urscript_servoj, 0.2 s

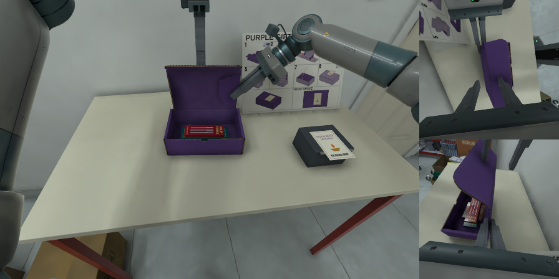R joints 93 23 -86 70 -52 70 -59, 697 27 140, -13 70 -71, 98 20 2, 7. L joints 117 19 -101 64 -61 103 -34, 674 132 259, -11 -2 -99, -98 -19 11, 53. Torso joints 549. Base. Head 10 45. Camera 134 14 477, 70 12 -70, 17 -99 0
servoj([1.6275, 0.4006, -1.4993, 1.2246, -0.9078, 1.2140, -1.0367]) # right
rq_move(241) # right
servoj([2.0493, 0.3290, -1.7704, 1.1195, -1.0605, 1.7938, -0.5851]) # left
rq_move(148) # left
set_torso([0.549])
set_base([0.000, 0.000, 0.0000])
set_head([0.1709, 0.7791])

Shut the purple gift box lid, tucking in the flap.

servoj([1.6280, 0.3950, -1.5029, 1.2133, -0.9030, 1.2189, -1.0221]) # right
rq_move(253) # right
servoj([2.0026, 0.3483, -1.7696, 1.1624, -1.0366, 1.7775, -0.5610]) # left
set_base([0.000, 0.000, 0.0002])
set_head([0.1726, 0.7799])
